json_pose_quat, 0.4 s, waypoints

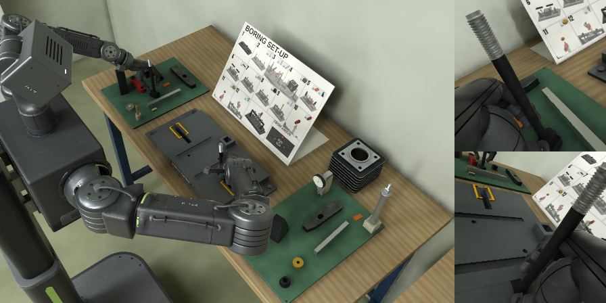R 469 -92 44, -14 28 -95, 70 70 10, 23, tips 12 21 105, 20 56 105, 5 57 105, -9 35 49, -18 34 45. L 506 377 48, 6 -35 -94, -99 11 -10, 22, tips 13 -22 105, 20 -56 106, 5 -57 105, -8 -34 56, -18 -33 50. Base. Camera -51 -797 1162, 40 52 -76, 79 -61 0
{"right": {"position": [0.469, -0.092, 0.044], "rotation": [0.116, -0.371, -0.915, -0.104], "gripper": 0.023, "thumb": [0.012, 0.021, 0.105], "index": [0.020, 0.056, 0.105], "middle": [0.005, 0.057, 0.105], "ring": [-0.009, 0.035, 0.049], "little": [-0.018, 0.034, 0.045]}, "left": {"position": [0.506, 0.377, 0.048], "rotation": [0.095, 0.651, -0.737, 0.153], "gripper": 0.022, "thumb": [0.013, -0.022, 0.105], "index": [0.020, -0.056, 0.106], "middle": [0.005, -0.057, 0.105], "ring": [-0.008, -0.034, 0.056], "little": [-0.018, -0.033, 0.050]}, "base": [0.000, 0.000, 0.000]}

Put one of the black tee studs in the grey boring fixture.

{"right": {"position": [0.479, -0.103, 0.049], "gripper": 0.027, "thumb": [0.012, 0.019, 0.105], "index": [0.020, 0.059, 0.105], "middle": [0.005, 0.058, 0.105], "ring": [-0.009, 0.034, 0.054], "little": [-0.017, 0.032, 0.049]}, "left": {"position": [0.505, 0.373, 0.046], "rotation": [0.094, 0.651, -0.737, 0.153], "gripper": 0.007, "thumb": [0.013, -0.030, 0.105], "index": [0.020, -0.046, 0.106], "middle": [0.005, -0.049, 0.105]}}
